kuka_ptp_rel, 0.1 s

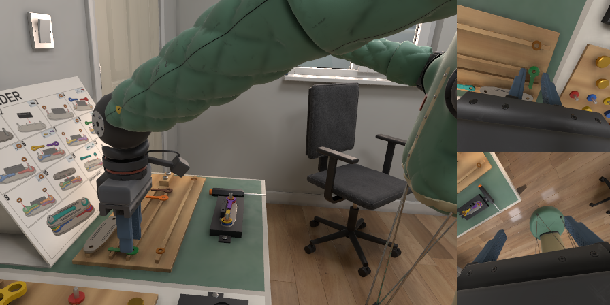R joints 105 22 -79 118 -71 97 -81, 537 84 1114, 0 0 -100, 0 -100 0, 110. L joints -33 116 13 106 105 -62 39, 671 587 862, 1 0 -100, -27 96 0, 29. Torso joints 564. Base. Camera 359 993 1190, 31 -89 -32, -94 -34 4

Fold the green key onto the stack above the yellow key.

L: PTP_REL {A1 -0.38, A2 0.05, A3 0.07, A4 -0.06, A5 -0.09, A6 0.29, A7 0.05}
